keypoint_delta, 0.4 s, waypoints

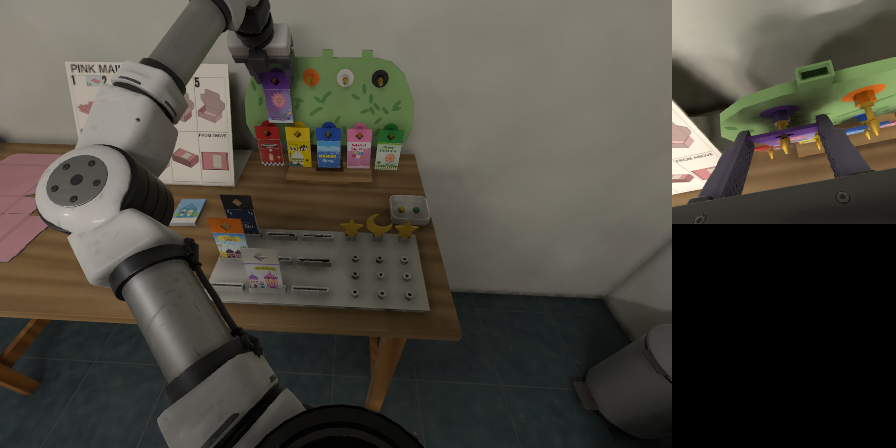R -136 213 686, 5 79 61, 100 -1 -6, 60. Base. Camera 1243, 0 69 72, 100 0 0

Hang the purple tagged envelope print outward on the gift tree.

R500504502505499500496499501
